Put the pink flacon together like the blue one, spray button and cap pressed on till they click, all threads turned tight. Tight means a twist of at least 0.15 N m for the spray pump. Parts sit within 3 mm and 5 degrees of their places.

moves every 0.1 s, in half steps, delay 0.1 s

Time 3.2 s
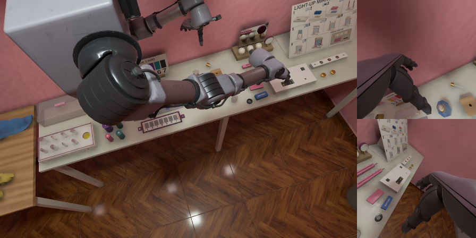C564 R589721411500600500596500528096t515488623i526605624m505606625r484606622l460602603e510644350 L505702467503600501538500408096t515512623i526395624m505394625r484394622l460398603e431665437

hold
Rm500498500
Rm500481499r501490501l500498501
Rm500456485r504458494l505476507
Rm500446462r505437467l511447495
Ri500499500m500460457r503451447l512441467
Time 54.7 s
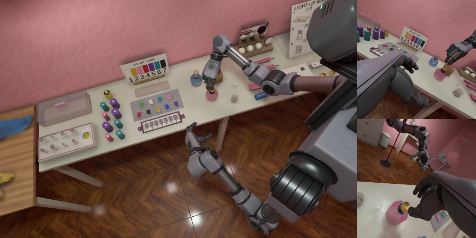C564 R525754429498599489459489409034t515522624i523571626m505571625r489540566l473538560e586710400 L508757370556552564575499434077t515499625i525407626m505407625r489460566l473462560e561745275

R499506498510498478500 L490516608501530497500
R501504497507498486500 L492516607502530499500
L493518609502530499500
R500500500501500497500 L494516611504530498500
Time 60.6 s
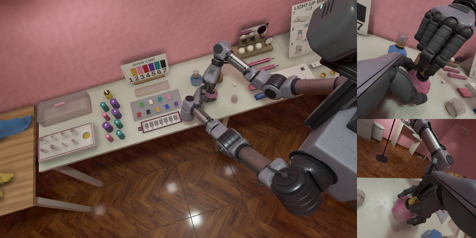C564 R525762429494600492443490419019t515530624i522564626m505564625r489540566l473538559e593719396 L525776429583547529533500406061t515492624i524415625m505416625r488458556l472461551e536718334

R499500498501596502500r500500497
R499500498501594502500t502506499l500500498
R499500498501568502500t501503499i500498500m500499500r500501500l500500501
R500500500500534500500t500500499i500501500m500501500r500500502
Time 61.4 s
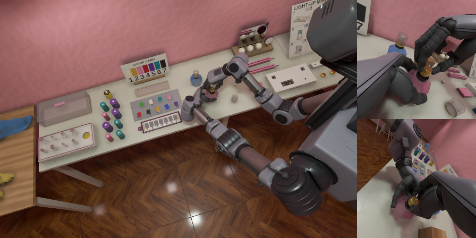C564 R525762428490599498402489486021t515528624i522565626m505564625r489540564l473538558e603734377 L525776428583547529533500406061t515492624i524415625m505416625r488458556l472461551e536718334

R498498505500410500500t500495500i501505500m500505500
R500498504500404500500t501500500i500497499m500500501r500500502l500500502
R499498503500404500500m500500501
R499500503498406501500t501511498i499492498m500495499r500500501l500500501
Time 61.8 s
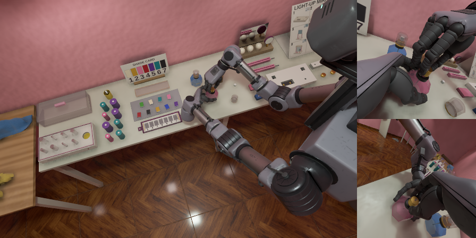C564 R525763429493600493430490430026t515525624i522566626m505567626r489540565l473538559e594722394 L525776428583547529533500406061t515492624i524415625m505416625r488458556l472461551e536718334

R498498501498434501500t500502500i500499500m500498500r500500501
R500496500500470500500t499499500m500499500
R502500499500522500500t500507499i500494499m500497499r500500499l500500499
R502500499500566500500t501516495i499491497m500493497r500500497l500500497
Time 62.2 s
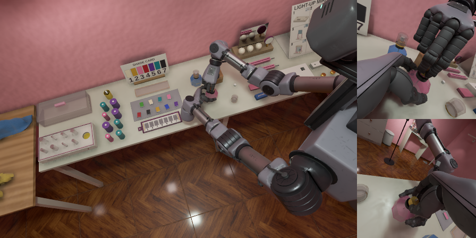C564 R525762429496599491460490409021t515528624i522565626m505565625r489540566l473538559e589715399 L525776429583547529533500406061t515492624i524415625m505416625r488458556l472461551e536718334

R504502498500590500500t501513496
R503502497500594500500t502513496i499490497m500494498r500500497l500500498
R500500496500594500500m500494498r500500497l500500498
R499500498500592500500t502512497i499491498
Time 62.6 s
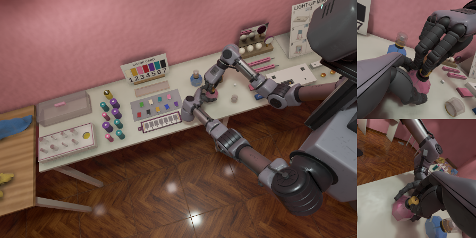C564 R525762429492599494418490444017t514530623i522564625m505562624r489540563l473538556e599728388 L525776428583547529533500406061t515492624i524415625m505416625r488458556l472461551e536718334

R499500498501568502500t501505499i500497499m500498499r500500501l500500499
R499500498501534502500t500501500i500501500m500501500r500500502l500500501
Rt500500499
R499500503500500500500t500500499i500501500m500501500
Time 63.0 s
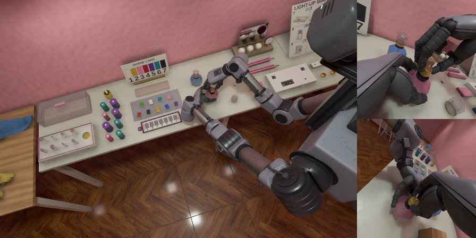C564 R525762428489599499401489489020t514529624i522565626m505563625r489540562l473538556e603734374 L525776428583547529533500406061t515492624i524415625m505416625r488458556l472461551e536718334

R498500501500468500500t501500500i500501500m500501500
R498500501500430500500t501498500i500503500m500503500
R500498504500410500500t500497500i500503500m500503500
R500498504500406500500t500498501i500498500m500500501r500500503l500500503
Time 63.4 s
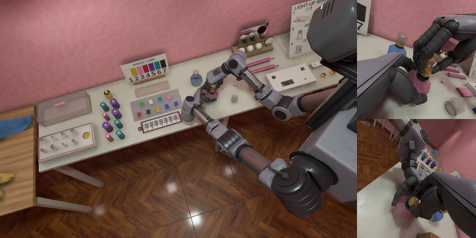C564 R525762428491599496410490458024t515527624i522567626m505566625r489540563l473538556e600730386 L525776428583547529533500406061t515492624i524415625m505416625r488458556l472461551e536718334

R499500503500406500500t501500501i500498500m500500501
R499498503500406500500t501509499i500495499m500496499r500500501l500500502
R498496501498434501500t500502500i500497500m500498500r500500501l500500501
R498496501498468501500t500503500i500499500m500498500
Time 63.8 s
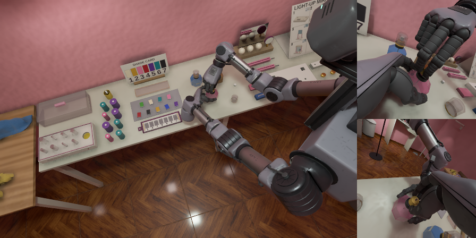C564 R525763429495599492449490414022t515528624i522565625m505565625r489540565l473538559e591718397 L525776428583547529533500406061t515492624i524415625m505416625r488458556l472461551e536718334

R502502499499520498500t500507499i500496499m500497499r500500499
R504502498501566497500t501515496i499492497m500494497r500500497l500500497
R503502497500590500500t501515495i499491497m500493497
R503500497500596500500t502513496r500500497
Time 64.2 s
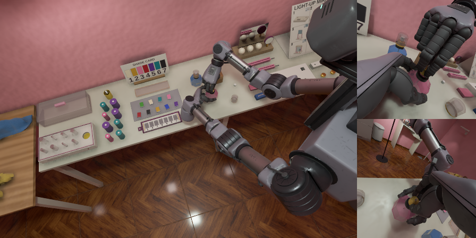C564 R525762429494600492436490424018t514531624i522564625m505563625r489540564l473538558e596724392 L525776428583547529533500406061t515492624i524415625m505416625r488458556l472461551e536718334

R499500498500596500500t503512497i499492498m500494498r500500497l500500498
R497500499501594502500t502510498i499494499m500495499
R499500498501568502500t501504499i500497500m500498500r500500501
R499500498501534502500t499501500i500501500m500501500r500500502l500500501
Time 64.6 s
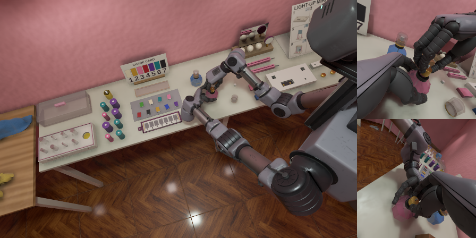C564 R525762428490599498402490481018t514530624i522563625m505562625r489540560l473538555e603734375 L525776428583547529533499406061t515492624i524415625m505416625r488458556l472461551e536718334

Rt500500499
Ri500501499m500501499
Rt500500499i500501500m500502500
Rt500499500i500503500m500503500
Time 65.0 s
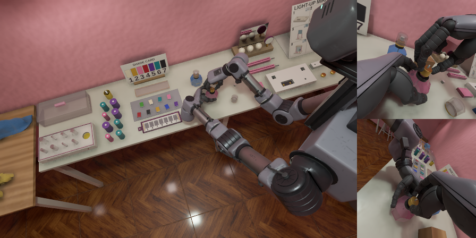C564 R525762428489599499401489489021t514528624i522565625m505564624r489540562l473538556e603734374 L525776428583547529533500406061t515492624i524415625m505416625r488458556l472461551e536718334

R500500500t500497500i500504500m500504500
hold
R500500500500486500500
R500500500499450498500m500501500r500500502l500500502
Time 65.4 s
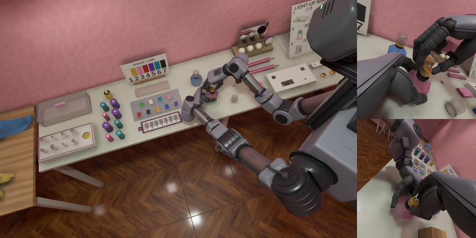C564 R525762428489599499401489488028t514525624i522569625m505568624r489540562l473538556e603734375 L525776428583547529533500406061t515492624i524415625m505416625r488458556l472461551e536718334

R501500502499420498500t501499500i500501500m500502500r500500503
R501498506500408500500t501499501m500502501l500500502
R500498504498406501500t501501501i500498500m500498501r500500502l500500502
R499498503498404501500t500504500i500496500m500496500
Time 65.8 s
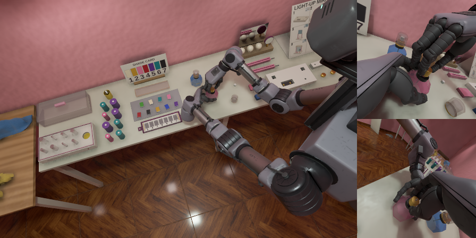C564 R525763428493600494423490437030t515524624i523570625m505570625r489540565l473538558e596724392 L525776428583547529533500406061t515492624i524415625m505416625r488458556l472461551e536718334

R498498501500418500500t500505500m500495500
R498498501500450500500t500505500i500496500m500496500
R501500497500494500500t500502500i500499500m500499500
R503502497500544500500t501509497i500496499m500496498r500500498l500500498
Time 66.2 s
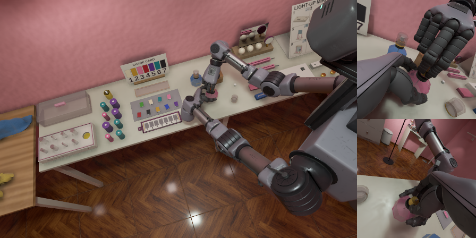C564 R525762429496599491461490409021t515529624i522565625m505565625r489540566l473538560e588713399 L525776429583547529533500406061t515492624i524415625m505416625r488458556l472461551e536718334

R503502497500580500500t502516495i499493498m500493497r500500497
R503502497500594500500t502516495i499493498m500493497r500500497l500500497
R500500496498596501500t502516495i499492498m500492497r500500497
R498500496498598501500t502515496r500500497l500500498
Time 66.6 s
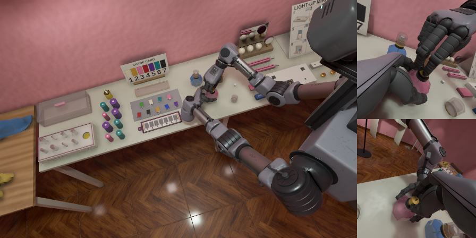C564 R526763428492600494419490443017t514531624i522564625m505563624r489540563l473538557e600729386 L525776428583547529533500406061t515492624i524415625m505416625r488458556l472461551e536718334

R499500498501586502500t502509498i500495499m500496499r500500499
R499500498501552502500t501502500i500499500m500499500r500500501l500500501
R498500501500520500500t500500499i500501500m500501500r500500502
Rt500500499i500501500
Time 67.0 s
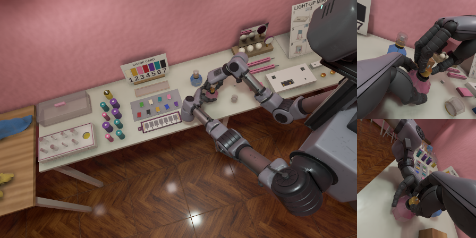C564 R525762428489599498401489488019t514530624i522564625m505564625r489540562l473538556e603734374 L525776428583547529533500406061t515492624i524415625m505416625r488458556l472461551e536718334

R499500503502486499500t500500499i500502500m500501500
R500500500502450499500t500499500m500502500
R499500503500420500500t500497500i500503500m500504500
R498498505498408501500m500503500
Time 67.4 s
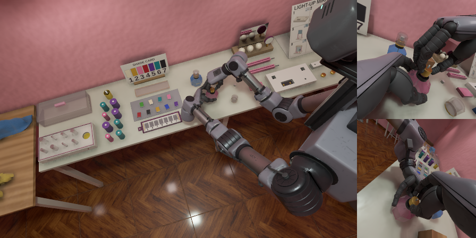C564 R525763428491600497407490466022t514528623i522566625m505566625r489540563l473538557e601731383 L525776428583547529533500406061t515492624i524415625m505416625r488458556l472461551e536718334

R500498504498406501500t501498501i500497500m500497500r500500503l500500503
R499498503500404500500t501501500i500499500m500499500l500500502
R499498503500418500500t501510498i500496499m500496499r500500501l500501500
R498496501498452501500t500501500i500498500m500499500r500500501l500500501
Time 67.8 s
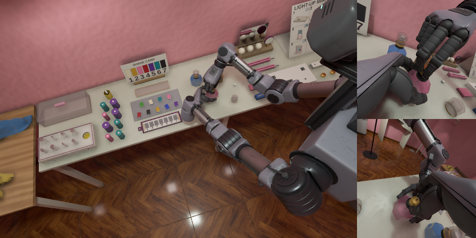C564 R526763428495600492443490418024t515526624i522566625m505566625r489540565l473538559e593720396 L525776428583547529533500406061t515492624i524415625m505416625r488458556l472461551e536718334

R502500499500492500500i500497500m500498501l500500501
R501500497500544500500t501506499i500497499m500497499r500500499l500499500
R503502497500580500500t502517495i499492497m500493497r500500497l500500497
R503502497500596500500t502521493i499491497m500491496
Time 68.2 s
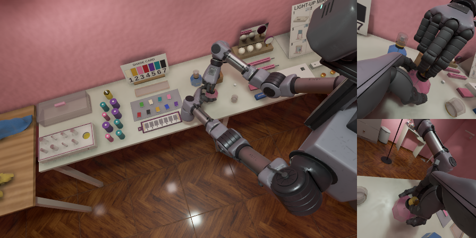C564 R525762429494599492443490419019t515530624i522564625m505564625r489540565l473537559e595722394 L525776428583547529533500406061t515492624i524415625m505416625r488458556l472461551e536718334

R501500497500596500500i499490497r500500497l500500497
R499500498498594501500t502519494i499489497m500490496r500500497l500500498
R499500498501582502500t501512497i499493498m500494498r500500499
R499500498501552502500t500502500i500499500m500499500r500500501l500500501
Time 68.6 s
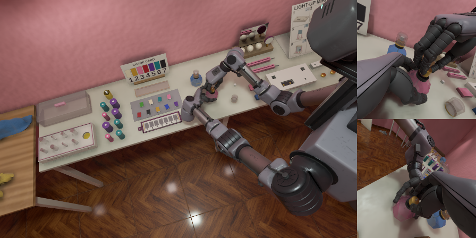C564 R525763428490599496404490473017t515531623i522563625m505563624r489540561l473538555e603734377 L525776428583547529533500406061t515492624i524415625m505416625r488458556l472461551e536718334

R498500501500522500500t500499500i500501500m500501500r500500502
Ri500501500
R499500503502486499500i500501500m500501500
R500500500502450499500t500500499i500501500m500501500
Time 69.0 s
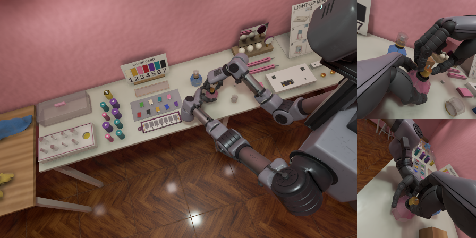C564 R525763428490599498401490488021t514529624i522565625m505564625r489540563l473538556e603734375 L525776428583547529533500406061t515492624i524415625m505416625r488458556l472461551e536718334

R499500503500420500500t500498500i500503500m500503500
R499498507500406500500t500498500i500502500
R500498504498404501500t500497501i500498500m500498500r500500503l500500503 L498500501
R500498500498404501500t501502500i500499500m500499500
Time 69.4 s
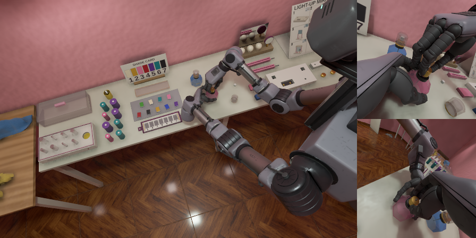C564 R525763429493600494423491437025t515527623i522567625m505567625r489540563l473538557e596725392 L525776429583547529533500406061t515492624i524415625m505416625r488458556l472461551e536718334

R498498501498416501500t502513497i500495498m500494498r500500501l500500501
R498498501500448500500t500501500i500499500m500501500r500500501l500500501
R500500500500496500500t500501500m500500501
R503500497500546500500t500510497i500495499m500495498r500500499l500500499
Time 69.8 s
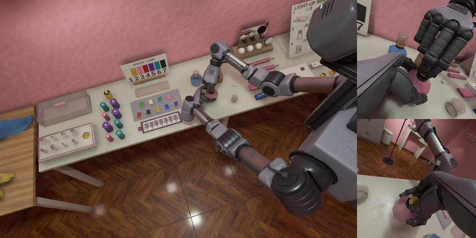C564 R525763429496599491461490408021t515529624i522565625m505565625r489540566l473537559e588714399 L524776429583547529533500406061t515492624i524415625m505416625r488458556l472461551e536718334

R503502497500580500500t502521493i499490497m500490496r500500497l500500497
R503502497500594500500t502523492i499489496m500489495
R499500498500596500500i499489497m500489496r500500497l500500498
R498500496498594501500t503521493r500500497l500500498
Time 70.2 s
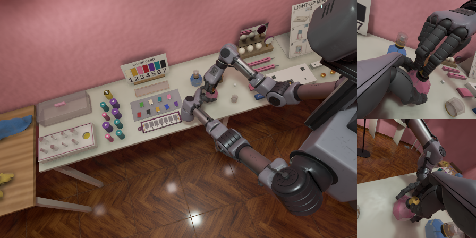C564 R526763428492600494418490443017t514532623i522564624m505564624r489540563l473537557e600730386 L525776428583547529533500406061t515492624i524415625m505416625r488458556l472461551e536718334

R499500498501584502500t502513496i499494498m500493498r500500499l500500499
R500500500501550502500t501502499i500499499m500499499r500500501l500500501
R499500503500520500500t500500499i500501500m500501500r500500502
Rt500499500i500501500
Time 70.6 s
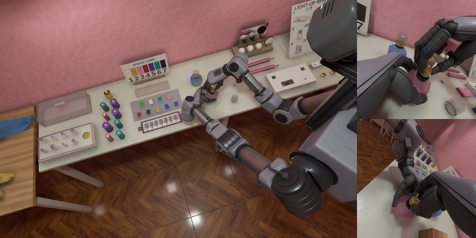C564 R525763428489599498401489487018t514531623i522564624m505564625r489540562l473537556e603734374 L525776428583547529533499406061t515491624i524415625m505415625r488458556l472461551e536718334

R500500500502486499500i500501500m500501500
R500500500500448500500i500501500m500502500
R499500503500418500500t500499500i500502500m500503500
R499498507500406500500i500501500m500502500
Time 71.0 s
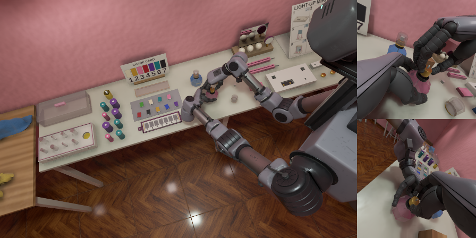C564 R525763428491599496407490466022t514529623i522566625m505566625r489540563l473538557e601731383 L525776428583547529533500406061t515492624i524415625m505416625r488458556l472461551e536718334

R499498503500406500500t501500501i500499501m500498501r500500503l500500503
R498498501498404501500t501502501i500498501m500496501
R498498501498418501500t501503501i500496501
R498498501500448500500t501507499i500496499m500497499l500501500
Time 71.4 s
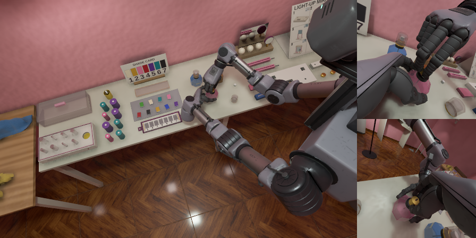C564 R525763428495599491449490415021t515529624i522565626m505565626r489540566l473537559e590715398 L525776428583547529533500406061t515492624i524415625m505416625r488458556l472461551e536718334

R500500500500494500500t501515495i499493497m500493496r500500497l500500498
R503500497499546498500t501517494i499493497m500493496
R504500498499580498500t501514496m500494498r500500497l500500497
R503500497500594500500t501512497m500493498r500500497
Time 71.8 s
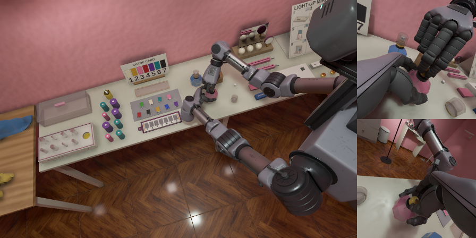C564 R525763428495600492442490419017t514531624i522564625m505564625r489540563l473538558e594722394 L525776428583547529533500406061t515492624i524415625m505416625r488458556l472461551e536718334

R501500497501596502500t502512497l500500498
R498500496501594502500r500500497l500500498
R499498498501582502500t501507498i500496499m500496499r500500499l500500499
R500498500500550500500t500501500i500499500m500499500r500500501l500500501
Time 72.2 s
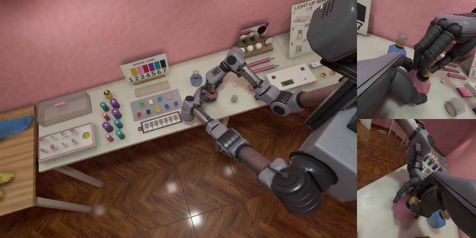C564 R525763428490599497404490474017t515531624i522564625m505563625r489540560l473538555e603734376 L525776428583547529533500406061t515492624i524415625m505416625r488458556l472461551e536718334

R499500503500520500500t499500500i500501500m500501500r500500502
R499500503500506500500t500499500
R501500502i500501500m500501500
Rt500499500i500501500m500501500
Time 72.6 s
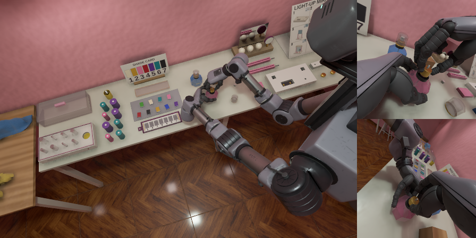C564 R525763428490599499401490490021t514529624i522565625m505565625r489540561l473538556e603734373 L525776428583547529533500406061t515492624i524415625m505416625r488458556l472461551e536718334

Rt500496500i500504500m500504500
Ri500505500
R500500500500494500500i500503500m500503500r500500501l500500501
R500502500500460500500t501498500r500500503l500500502
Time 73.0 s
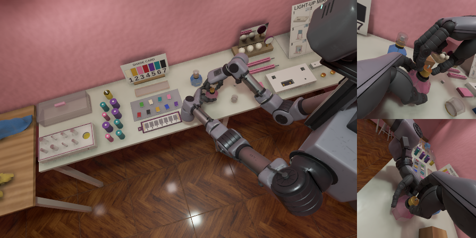C564 R525763428490599499401490490027t514526624i522569625m505568625r489540561l473538556e603734374 L525776428583547529533500406061t515492624i524415625m505416625r488458556l472461551e536718334

R498500501500426500500m500501500r500500503l500500502
R498498505500408500500r500500503l500500502
R497498503500404500500t500502500i500499500m500498500r500500502
R498498501500404500500t500505500i500496500m500495500l500500501
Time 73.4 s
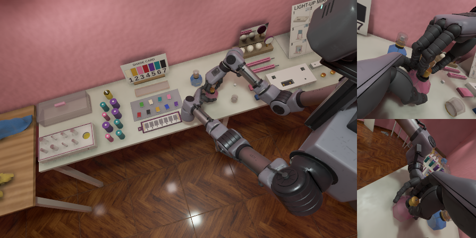C564 R525763428492600495415490448030t515524624i523570625m505569625r489540565l473538558e600729386 L525776428583547529533500406061t515492624i524415625m505416625r488458556l472461551e536718334

R499498503498410501500t500505500m500495500
R499496503498440501500t500504500i500496500m500496500
R500496500500480500500t500501500i500498500m500499500
R503502497500530500500t500506499i500498500m500497499
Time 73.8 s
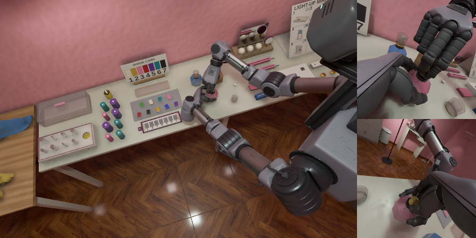C564 R525763429496599490460490409021t515529625i522566625m505564626r489540566l473538559e588713399 L525776428583547529533500406061t515492624i524415625m505416625r488458556l472461551e536718334

R503502497500572500500t501513496i500495498m500494497r500500497l500500497
R503502497500592500500t502515495i500494498m500493497
R500502496500598500500t502515495i499493498m500492497r500500497
R498500496498596501500t502513497r500500497l500500498
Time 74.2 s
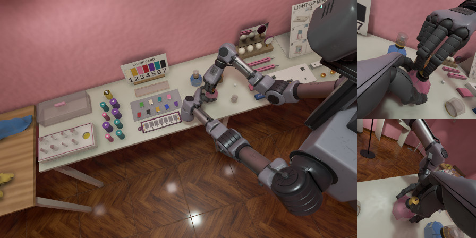C564 R525763428492600494422490438017t515531624i522564625m505563625r489540563l473538557e599728387 L525776428583547529533500406061t515492624i524415625m505416625r488458556l472461551e536718334

R498500496499592503500t501510497i500495499m500494498r500500498
R499500498501562502500t501504499i500499500m500499500r500500501l500501500
R499500498500532500500t500501500i500501500m500501500l500500501
Rt501500500i500501500m500501500
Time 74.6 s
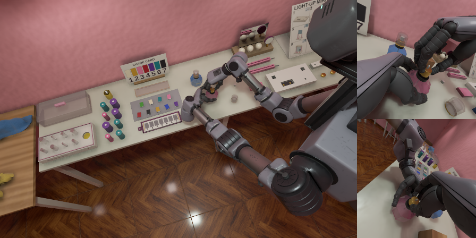C564 R525763428490599498402489485018t514530624i522564625m505563625r489540561l473538555e603734375 L525776428583547529533500406061t515492624i524415625m505416625r488458556l472461551e536718334

R499500503500496500500i500502500m500501500
R501502502500462500500t500500499m500502500
R501500502500426500500t500498500i500503500m500504500
R498498505501410502500t500497500
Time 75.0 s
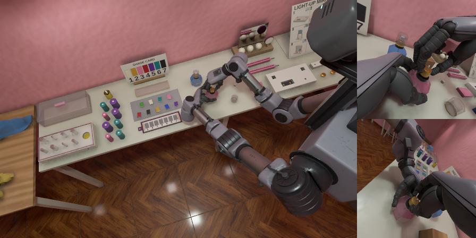C564 R525763428491600497405490471022t515529624i522566625m505565625r489540563l473538556e602732382 L525776428583547529533500406061t515492624i524415625m505416625r488458556l472461551e536718334

R498498505501404502500t501501500i500500501m500498500r500500503l500500503
R499498503500404500500t501504500i500497500m500495500
R498498501500412500500i500496500
R498496501498438501500t500504499m500498499
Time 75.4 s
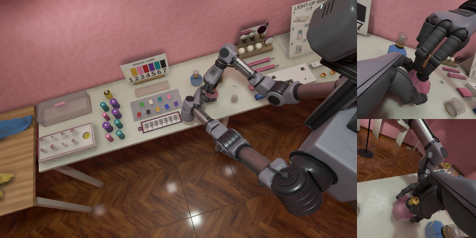C564 R525763428494600492445490417021t515529624i522566625m505564625r489540566l473538559e590717397 L525776428583547529533500406061t515492624i524415625m505416625r488458556l472461551e536718334

R499498498500478500500t500514496i500494498m500495497r500500498l500500498
R501500497499530498500t501522493i499491497m500491496r500500497
R501502497499572498500t501518494m500492497r500500497l500500497
R503502497500592500500t502518494m500492497r500500497
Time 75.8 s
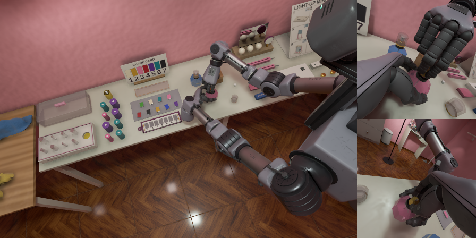C564 R525763428495599491447490416017t514531624i522563625m505564625r489540563l473538557e593721395 L524776428583547529533500406061t515492624i524415625m505416625r488458556l472461551e536718334

R501500497501596502500t502516495i499493498r500500497l500500498
R498500496501596502500t502515495r500500497l500500498
R498500496501592502500t502511497i500495499m500495498
R499500498501562502500t501504499i500498499m500498499r500500501l500500501
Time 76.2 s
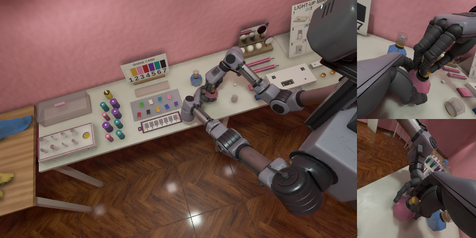C564 R525763428491600497405490469017t515531624i522563625m505563625r489540560l473538555e603733377 L525776428583547529533500406061t515492624i524415625m505416625r488458556l472461551e536718334

R498500501500528500500t499500500i500501500m500501500r500500502
R497500503500508500500t499500500
R499500503500496500500t500500499i500501500m500501500
R501500502500462500500t500500499i500501500m500501500
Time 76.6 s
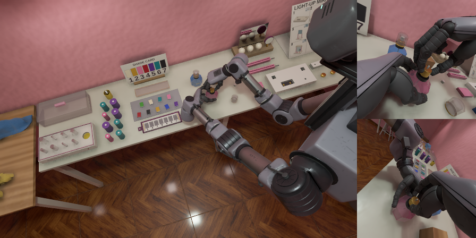C564 R525763428490599499401490489020t514529624i522565625m505565625r489540561l473538556e603734374 L525776428583547529533500406061t515492624i524415625m505416625r488458556l472461551e536718334

R499500503500426500500t500498500i500503500m500503500
R498498505500406500500t500497500m500503500
R498498505500404500500t501498501i500500501m500499501r500500505l500500504
R499498503500406500500i500497501m500496501
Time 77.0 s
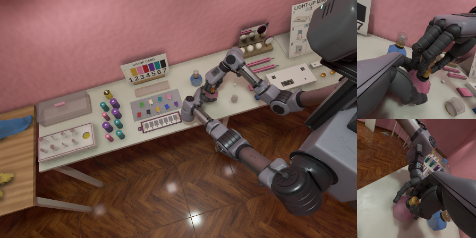C564 R525763428492600494420490440026t514526624i522567625m505568625r489540562l473538556e597726391 L525776428583547529533500406061t515492624i524415625m505416625r488458556l472461551e536718334

R501498502498410501500i500496500
R500498500498438501500t500505499i500498499m500498499
R500498500500478500500t501513497i500495498m500495497r500500498l500500498
R501502497500532500500t501518495i499492498m500493497r500500497
